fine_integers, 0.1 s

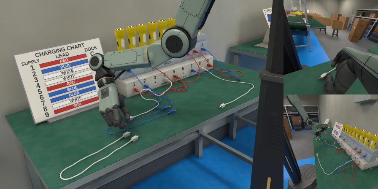R 388 176 65, -36 -22 -91, -53 85 0, 17, tips 22 31 129, 23 82 130, 8 53 89, -14 48 79. Base. Camera -315 828 599, 63 -67 -40, -75 -66 -7
38830,17640,6453,7479,-26137,1600,1737,2211,3074,12867,2280,8175,13025,797,5267,8948,-1352,4843,7948,0,0,0

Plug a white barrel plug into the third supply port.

38886,17678,4646,10614,-25168,2366,1731,2212,3058,12868,2245,8202,13007,782,5273,8931,-1350,4803,7939,1,0,0
